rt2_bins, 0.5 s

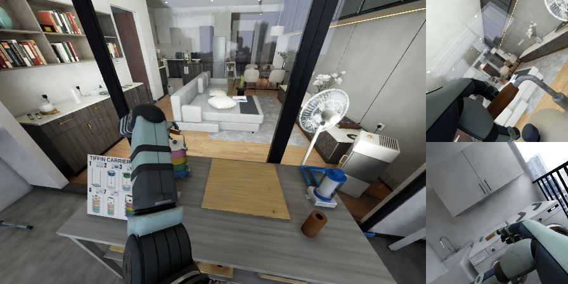R 300 -588 340, 98 20 -6, 21 -97 9, 81, tips 13 -10 103, 18 89 104, 3 90 105, -11 90 102. L 297 762 296, 43 31 -85, -71 -46 -53, 53, tips 12 -6 105, 20 -72 106, 5 -72 105, -9 -33 55. Base. Head 56 34. Camera 99 73 700, 46 69 -56, 83 -56 0

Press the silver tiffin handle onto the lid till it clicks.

0 128 129 128 128 128 128 0 128 128 128 128 128 128 128 128 128 128 128 128 120 122 143 128 128 128 91 128 128 128 128 128 128 128 128 128 128 127 128 128 128 128 128 128
